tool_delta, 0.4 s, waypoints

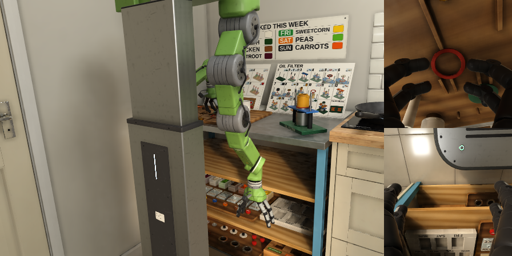R 234 733 1203, 0 100 0, -77 0 64, 126, tips 18 -74 147, 18 74 147, -18 74 147, -18 -74 147. L 111 357 1668, 10 99 9, -50 -2 87, 46, tips 19 31 131, 18 -31 131, -18 -31 131, -18 31 130. Base. Camera 1247, -1 25 97, 100 6 0

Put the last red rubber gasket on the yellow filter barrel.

Ri500500500 L503500524496496499501t500500500i500500500m500500500r500500500 B500500500
